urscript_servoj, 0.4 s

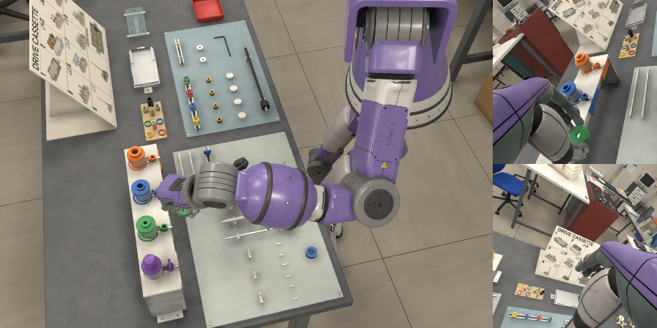R joints 119 24 -78 123 -100 102 -84, 355 3 480, 0 0 -100, 100 0 0, 96, tips 15 -12 123, 21 106 124, 4 106 125, -13 107 122. L joints 4 43 21 103 63 -78 -31, 382 408 180, 0 1 -100, -90 43 0, 21, tips 15 -28 124, 24 -64 125, 6 -63 125, -10 -41 59. Torso joints 534. Base. Camera 191 944 1141, 6 -57 -82, -99 -11 0
servoj([2.0820, 0.4265, -1.3620, 2.1474, -1.7469, 1.7847, -1.4682]) # right
rq_move(0) # right
set_thumb([0.015, -0.012, 0.123]) # right
set_index([0.021, 0.106, 0.124]) # right
set_middle([0.004, 0.106, 0.125]) # right
set_ring([-0.013, 0.107, 0.122]) # right
servoj([0.0764, 0.7480, 0.3726, 1.7974, 1.0996, -1.3542, -0.5357]) # left
rq_move(200) # left
set_thumb([0.015, -0.028, 0.124]) # left
set_index([0.024, -0.064, 0.125]) # left
set_middle([0.006, -0.063, 0.125]) # left
set_ring([-0.010, -0.041, 0.059]) # left
set_torso([0.534])
set_base([0.000, 0.000, 0.0000])

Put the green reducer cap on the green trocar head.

servoj([2.0826, 0.4273, -1.3607, 2.1497, -1.7456, 1.7856, -1.4667]) # right
servoj([0.4164, 0.7939, 0.1633, 1.4489, 1.1064, -1.3341, -0.6419]) # left
rq_move(239) # left
set_thumb([0.015, -0.033, 0.123]) # left
set_index([0.024, -0.062, 0.124]) # left
set_middle([0.006, -0.061, 0.124]) # left
set_ring([-0.010, -0.041, 0.060]) # left
set_base([0.000, 0.000, 0.0001])
